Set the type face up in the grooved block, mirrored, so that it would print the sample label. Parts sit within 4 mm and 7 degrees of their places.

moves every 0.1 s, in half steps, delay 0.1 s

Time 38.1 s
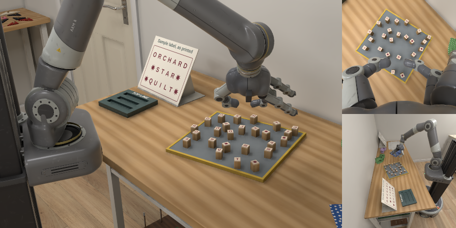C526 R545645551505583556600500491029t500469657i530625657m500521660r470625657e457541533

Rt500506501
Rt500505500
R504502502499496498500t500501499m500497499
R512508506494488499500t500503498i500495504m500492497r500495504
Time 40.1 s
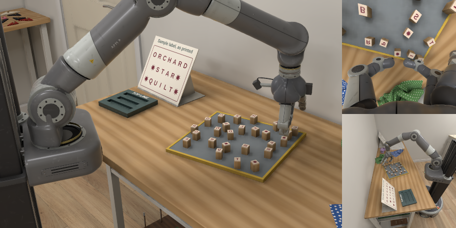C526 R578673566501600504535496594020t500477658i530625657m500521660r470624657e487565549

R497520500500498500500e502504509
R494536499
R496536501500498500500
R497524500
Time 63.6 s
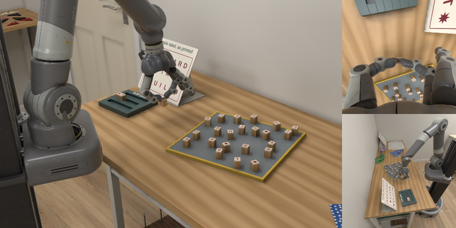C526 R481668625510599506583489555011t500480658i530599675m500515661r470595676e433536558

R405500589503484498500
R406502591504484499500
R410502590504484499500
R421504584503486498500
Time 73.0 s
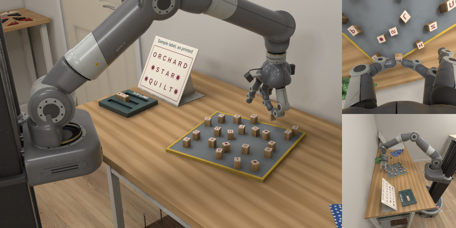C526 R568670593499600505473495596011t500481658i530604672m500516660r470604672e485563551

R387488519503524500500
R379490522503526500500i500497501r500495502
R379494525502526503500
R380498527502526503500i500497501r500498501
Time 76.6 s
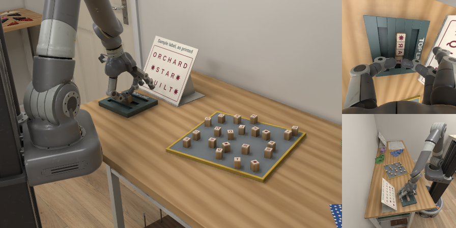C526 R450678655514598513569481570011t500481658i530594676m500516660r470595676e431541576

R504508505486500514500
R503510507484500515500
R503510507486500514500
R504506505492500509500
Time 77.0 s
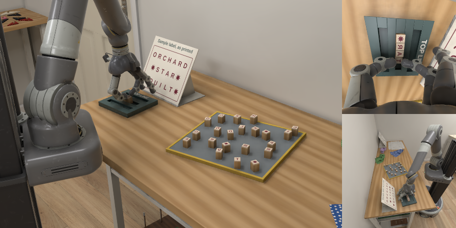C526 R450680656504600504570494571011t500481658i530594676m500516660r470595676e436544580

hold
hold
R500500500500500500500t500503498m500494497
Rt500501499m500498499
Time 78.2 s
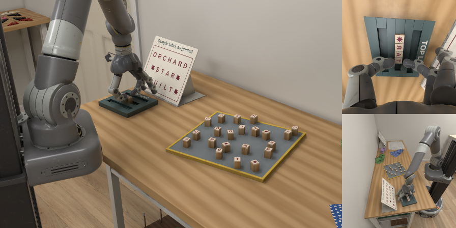C526 R451680656501600501570498571019t500477658i530605671m500520660r470606671e439546582

R500474500i500514490r500514490
R500464500i500511492r500512491
R503460498i500510493r500508493
R511470488500506500500r500505495
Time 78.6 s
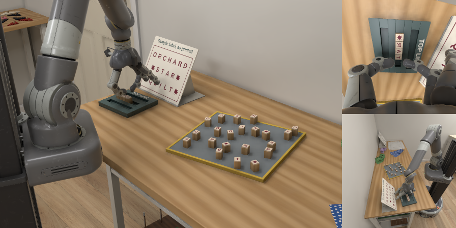C526 R451674656501600502570498571020t500477658i530619661m500520660r470621661e438544579

R522482477500512500500i500504497
R546488455498524501500r500502499
R568490435500534500500
R581490422500540500500
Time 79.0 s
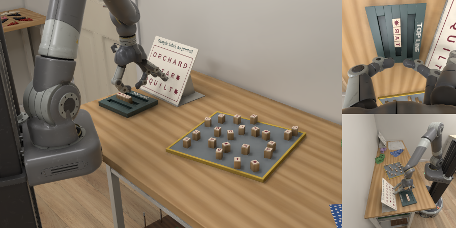C526 R461670647502600501582498558020t500477658i530625657m500520660r470625656e437540571

R587492417500544500500
R590496418500546500500
R592498419499544498500
R593500421499544498500
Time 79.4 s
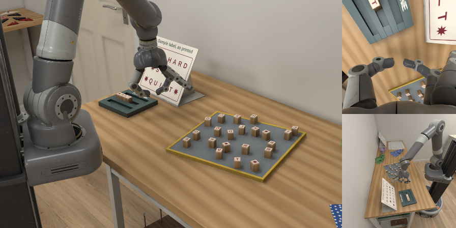C526 R478669630502600501595498530020t500477658i530625657m500520660r470624657e437538564

R595500424499546498500
R599500426499546498500
R600500430499544498500
R601500434499544498500
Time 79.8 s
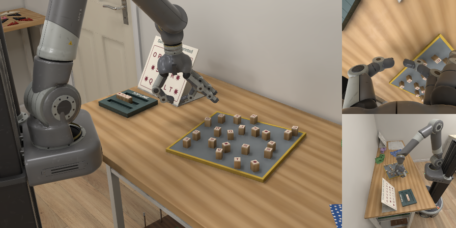C526 R499669613503600500600497496020t500477658i530625657m500520660r470624658e441538560

R602500436499544498500
R607500438499546498500
R609500441499546498500
R609500444499544498500
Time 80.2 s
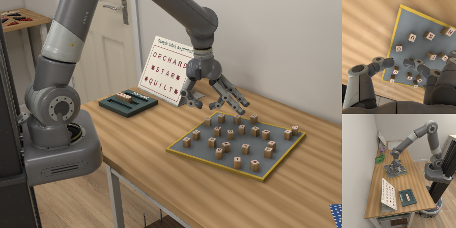C526 R526669598502600499590497457020t500477658i530625657m500520660r470624658e453543560

R610500445500544497500
R605504449500542497500
R597508455499538498500
R576510467499530498500
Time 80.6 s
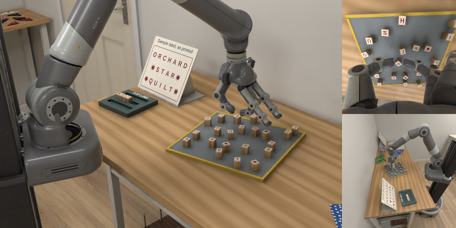C526 R546670587502600498574497433020t500477658i530625657m500520660r470624658e463548562

R552510476499522496500
R528510488500512497500
R513510494
R505508496
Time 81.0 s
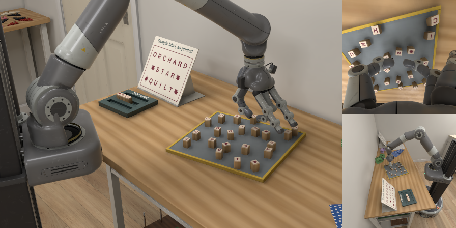C526 R556672583502600497564496423020t500477658i530625657m500520660r470624658e471554563

R500502500499500498500
hold
hold
R503518500
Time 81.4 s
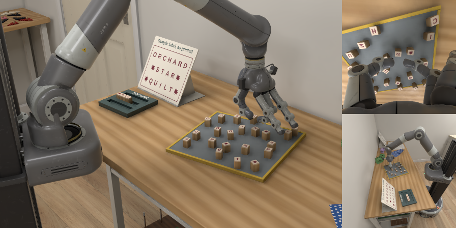C526 R557673582503600496564496423020t500477658i530625657m500520660r470624658e472555564

R504536502
R502538503500502500500
R501524502
R500512500
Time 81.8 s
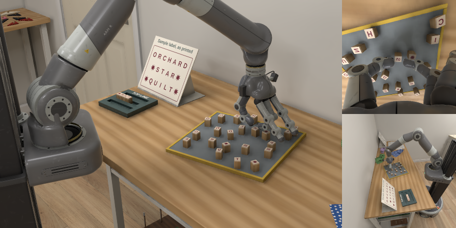C526 R557680583502600496563496422020t500477658i530625657m500520660r470624658e475558565

R501508502t500504500m500496500
Rt500505500m500495500
Rt500505500m500495500
Rt500504500m500495500
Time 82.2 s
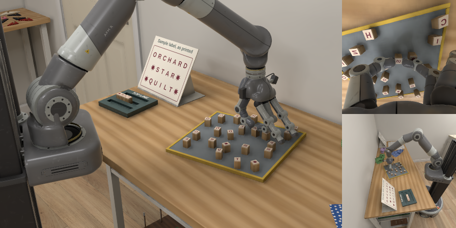C526 R558681583503600496563496422013t500480658i530625657m500517660r470624658e475558565

Rt500499500m500499500
Rt500501499i500498502m500496498r500499501
Rt500503497i500494505m500494496r500495504
Ri500493506m500493496r500491507
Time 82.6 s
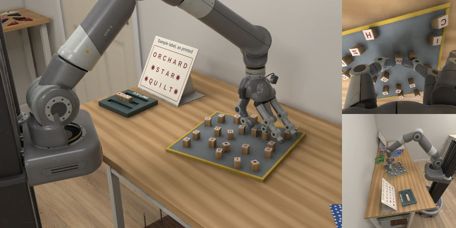C526 R558681583503600496563496422012t500480658i530623659m500516660r470622659e475558565

R500498500i500492506r500492506
R500490500t500505497i500492506m500492496r500492506
R500478500i500492506r500492505
R500462500i500492505r500492505
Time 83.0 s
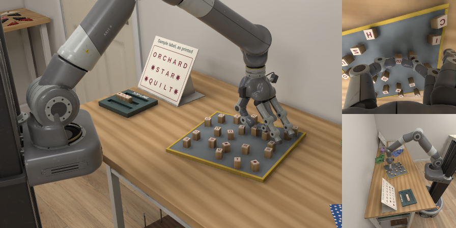C526 R558678583503600496563496422012t500480658i530613667m500515660r470612667e474557565

R497454500i500492505r500492505
R486464508500504500500i500492505r500492505
R472480520500512500500i500492505r500492505
R446488538497522500500r500493504
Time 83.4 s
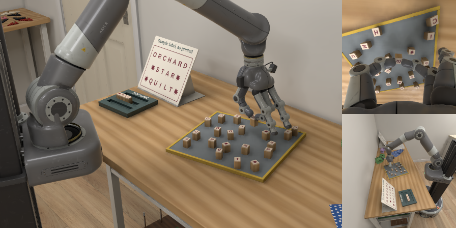C526 R554671585503600497559496420012t500480658i530603673m500515660r470602673e469553565

R419488552497532500500
R400488564496540498500
R394492569496544498500
R394498572497544500500
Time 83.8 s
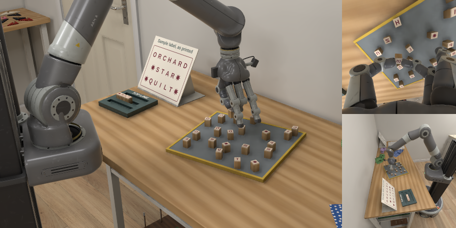C526 R534668599503600494534493406012t500480658i530600675m500515660r470598675e455547570

R393500571496544501500
R393500571496544501500
R394500572496544501500
R393502571496544501500
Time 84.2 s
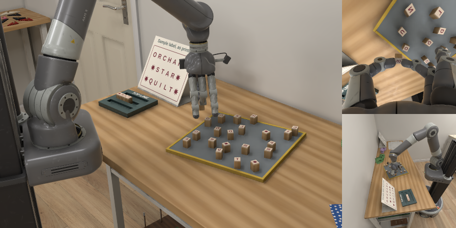C526 R510668615501600490500490400012t500480658i530600675m500515660r470598675e443544575

R394500572497544502500
R394500569497544502500
R394500569497544502500
R394500569497544502500
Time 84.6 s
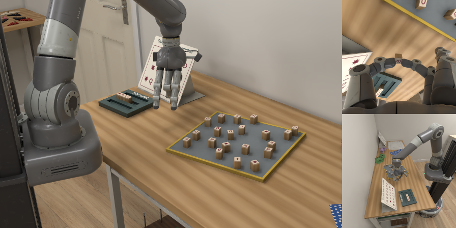C526 R486669630496599488466487407012t500480658i530600675m500515660r470598675e433544580

R395500571497544502500
R400504567497542502500
R408506561500538503500
R428508547500530503500
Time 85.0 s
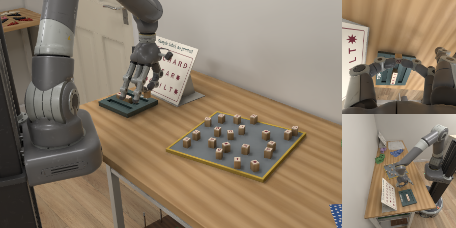C526 R467669644492599488441485421012t500480658i530600675m500515660r470598675e427545584

R451510532500520503500e476510522
R474514518500510503500e479510519
R488512507501504502500e487508513
R497506500
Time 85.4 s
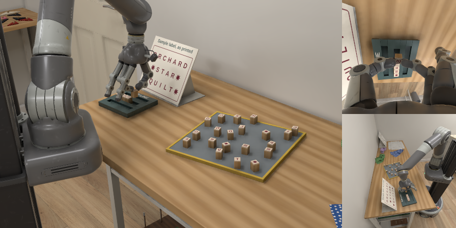C526 R457672651489599488431484430012t500480658i530600675m500515660r470598675e422547589

R500502500
R501500502500500500500
R500500500
R498502501
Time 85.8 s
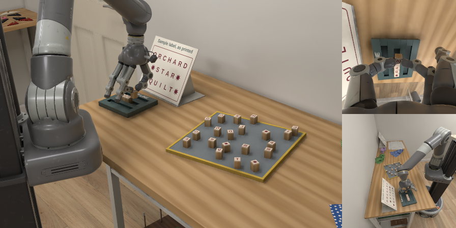C526 R457672651489599489431484430012t500480658i530600675m500515660r470598675e421548590

R493514508497500502500e495514522
R487528516495500507500e490528542
R490528513494500505500e487526536
R497520505498500501500e489516522
